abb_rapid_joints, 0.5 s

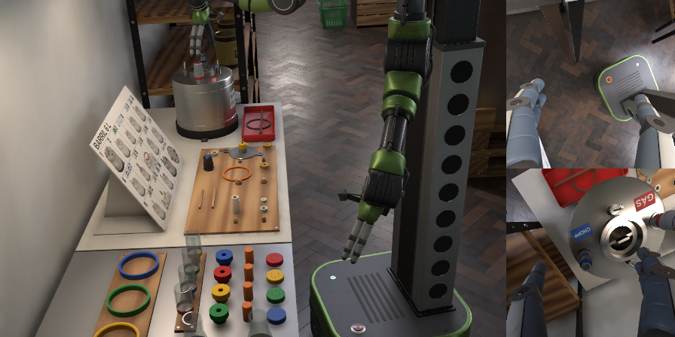R joints 34 24 77 -34 -98 -99, 496 -555 269, 4 11 -99, 52 85 12, 126, tips 0 -75 146, 12 74 147, -12 74 147. L joints 58 -5 64 15 -107 -8, 240 339 12, 21 -27 -94, -52 -84 12, 126, tips 0 75 145, 12 -74 147, -12 -74 147. Torso joints 817. Base. Camera 670 1498 868, -14 -87 -47, -98 19 -6
T_ROB_R: MoveAbsJ [34.1,24.3,76.6,-33.7,-98.4,-98.9], vmax, fine, tool0;
T_ROB_R: g_MoveTo 126.1;
T_ROB_R: Set_thumb [0.0,-75.4,145.7];
T_ROB_R: Set_index [11.5,73.8,146.8];
T_ROB_R: Set_middle [-11.5,73.9,147.0];
T_ROB_L: MoveAbsJ [58.1,-4.7,63.7,15.0,-107.0,-7.9], vmax, fine, tool0;
T_ROB_L: g_MoveTo 126.1;
T_ROB_L: Set_thumb [0.0,75.2,145.4];
T_ROB_L: Set_index [11.5,-74.1,146.5];
T_ROB_L: Set_middle [-11.5,-74.1,146.5];
Set_torso [816.7];
Set_base [0.0,0.0,0.0];

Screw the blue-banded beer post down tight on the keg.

T_ROB_R: MoveAbsJ [34.9,21.0,82.7,-25.8,-90.4,-120.7], vmax, fine, tool0;
T_ROB_R: Set_thumb [0.0,-75.0,145.6];
T_ROB_R: Set_index [11.5,73.5,147.0];
T_ROB_R: Set_middle [-11.5,73.5,147.2];
